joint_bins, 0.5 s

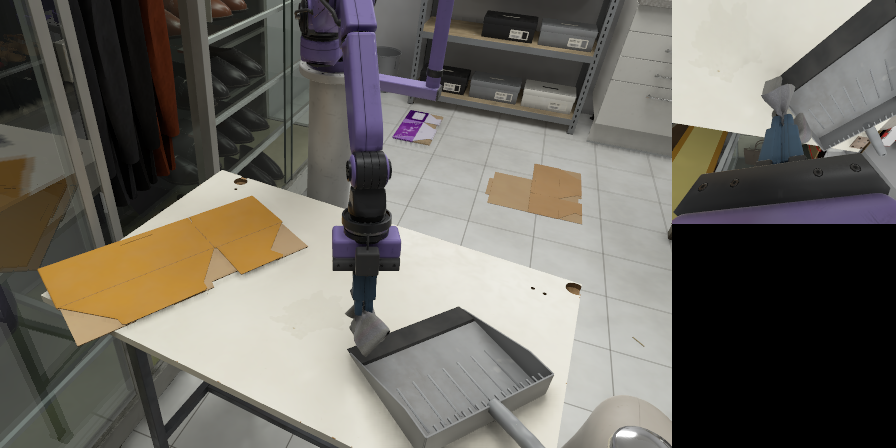R joints -7 -24 65 73 2 33 7, 573 275 126, 13 9 -99, -37 93 4, 4. Camera 1128 413 677, -77 -26 -58, -36 93 5

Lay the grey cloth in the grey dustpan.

91 134 155 77 118 136 165 17
